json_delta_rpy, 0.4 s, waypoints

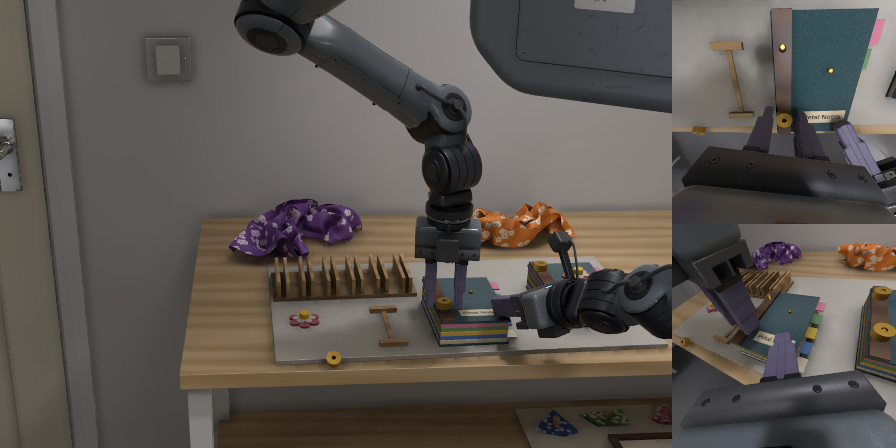R 359 244 68, 40 82 -41, 90 -44 0, 0. L 328 325 76, 0 0 -100, 38 -92 0, 31. Base. Camera -919 -149 731, 82 43 -38, 47 -88 1

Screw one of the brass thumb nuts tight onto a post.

{"right": {"position": {"x": -1.0, "y": -2.6, "z": -5.6}, "rotation": {"roll": -0.9, "pitch": 0.3, "yaw": 0.0}}, "left": {"position": {"x": -0.9, "y": -1.1, "z": -0.9}, "rotation": {"roll": 0.0, "pitch": 0.0, "yaw": 54.6}}, "base": {"forward": 0.0, "left": 0.2, "turn_left": 0.0}}
